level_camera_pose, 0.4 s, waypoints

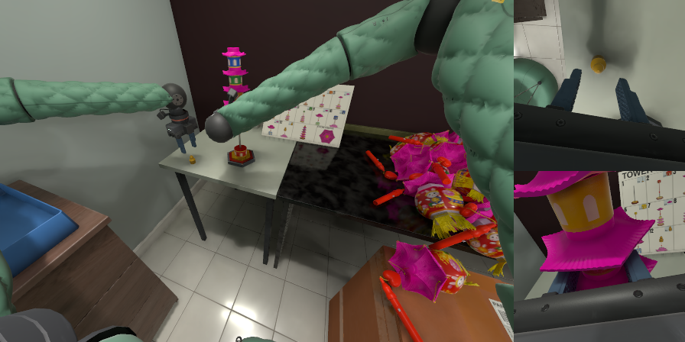R -73 251 670, 16 14 98, 99 0 -16, 52. L -293 394 635, 1 100 0, 50 0 86, 48. Camera 476, 0 64 77, 100 0 0
R482563417516514598599500484052 L427598409501600500550500586048

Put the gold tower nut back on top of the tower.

R482580417516514598599500484042 L427600408501600500550499586048
